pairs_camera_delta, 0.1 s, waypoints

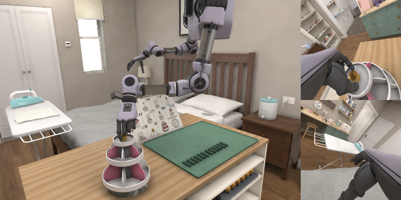R -114 -230 1609, -15 96 25, -99 -17 3, 96, tips 15 -12 123, 26 105 124, 5 106 125, -16 106 122, -40 102 103. L -110 149 867, 3 96 28, 12 -28 95, 21, tips 15 -22 125, 23 -71 126, 5 -44 74, -11 -40 66, -27 -37 59. Base. Camera 603, -4 -96 -26

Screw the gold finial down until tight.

R: position x=+0 y=+0 z=+0 rotation rx=-0.1 ry=-0.1 rz=-0.2 thumb thumb_x=+0 thumb_y=+0 thumb_z=+0 | L: position x=+0 y=-1 z=+2 rotation rx=-1.6 ry=-35.9 rz=-10.6 thumb thumb_x=+0 thumb_y=+0 thumb_z=+0 index index_x=+0 index_y=+1 index_z=+0 middle middle_x=+0 middle_y=+0 middle_z=+0 ring ring_x=+0 ring_y=+0 ring_z=-1 little little_x=+0 little_y=+0 little_z=+0 | base forward=+0 left=+0 turn_left=+0.0
